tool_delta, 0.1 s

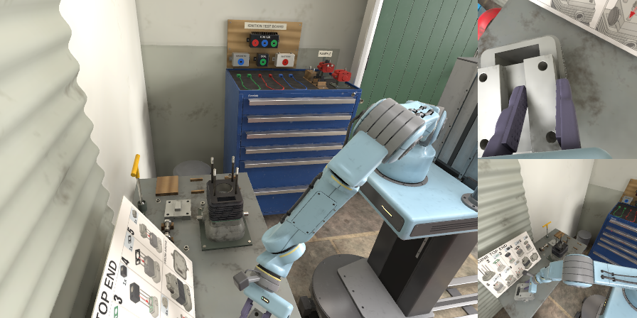R 40 620 344, -45 65 -61, -81 -1 59, 30. Camera 691, 2 51 86, 100 -5 0

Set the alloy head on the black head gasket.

R538500468505501498470
